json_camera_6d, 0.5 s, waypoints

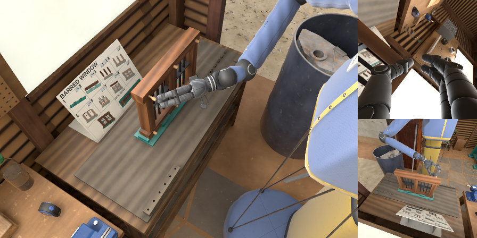R -60 -71 1115, -94 34 -7, 11 10 -99, 19, tips 0 -21 176, 15 20 178, -15 20 179. Base. Camera 1239, 0 -56 -83
{"arm": {"position": [-0.060, -0.071, 1.115], "rotation": [0.328, 0.935, 0.133, 0.113, 0.101, -0.989], "gripper": 0.019, "thumb": [0.000, -0.021, 0.176], "index": [0.015, 0.020, 0.178], "middle": [-0.015, 0.020, 0.179]}, "base": [0.000, 0.000, 0.000]}

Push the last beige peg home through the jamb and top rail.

{"arm": {"position": [-0.069, -0.075, 1.118], "rotation": [0.328, 0.936, 0.127, 0.112, 0.095, -0.989], "gripper": 0.018, "thumb": [0.000, -0.022, 0.176], "index": [0.015, 0.020, 0.178], "middle": [-0.015, 0.020, 0.179]}, "base": [0.000, 0.000, 0.001]}
